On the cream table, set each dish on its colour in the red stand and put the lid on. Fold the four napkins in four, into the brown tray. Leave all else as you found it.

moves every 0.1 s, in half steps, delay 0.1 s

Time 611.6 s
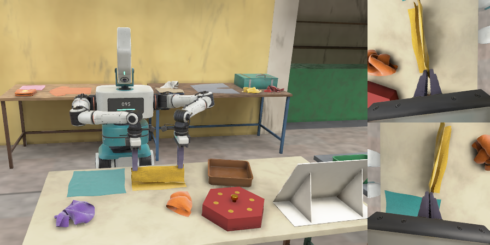C517 R447677619500600500523500403002e377618642 L502677631500600500477500597008e534606699

R502444487 L502444487
R502446487 L502448487
R503452489 L503452489
R503464492 L503462492e487478495
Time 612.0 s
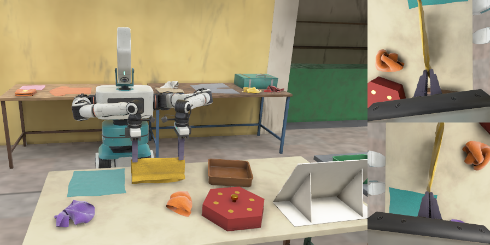C517 R448664617500600500523500403002e380612644 L503664628500600500477500597008e531602697

R502478493 L502476493
R500490497
hold
hold
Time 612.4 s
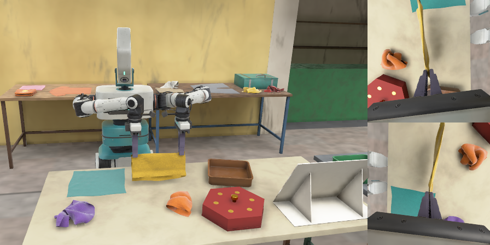C517 R448660616500600500523500403002e381610645 L503660627500600500477500597008e530600697

L500500500
hold
hold
hold
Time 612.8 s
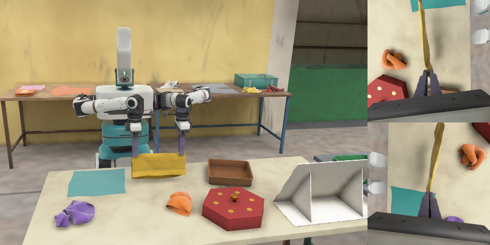C517 R448660616500600500523500403002e381610644 L503660627500600500477500597008e530600697

hold
hold
hold
hold
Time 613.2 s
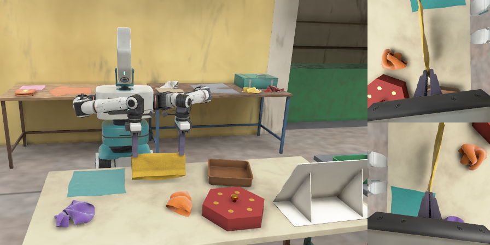C517 R448660616500600500523500403002e381610644 L503660627500600500477500597008e530600697

hold
hold
hold
hold
